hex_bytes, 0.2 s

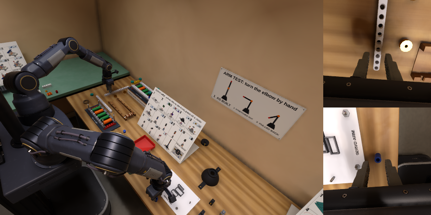R 61 875 357, 0 100 0, -74 0 -67, 30. L -356 885 1197, 0 100 0, 65 0 -76, 29. Base. Camera 930, 6 65 75, 100 -10 0

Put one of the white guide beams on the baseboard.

800800800800800800BA18548198C7800800800BB7800800800
